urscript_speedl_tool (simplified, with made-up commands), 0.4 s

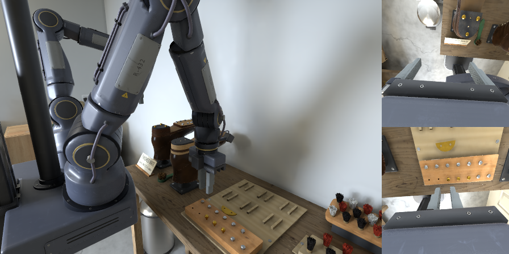R 44 341 542, 0 100 0, 63 1 -78, 21. L -270 133 977, 0 100 0, 63 0 -78, 110. Base. Camera 473, 0 27 96, 100 0 0

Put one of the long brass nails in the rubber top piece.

right: speedl(in_tool([-0.007, 0.019, 0.179, 0.00, 0.00, 0.00]), a=5)
right: rq_move(206)
left: speedl(in_tool([0.001, 0.001, 0.000, 0.00, 0.00, 0.00]), a=5)
left: rq_move(0)
set_base([0.000, 0.000, 0.000])
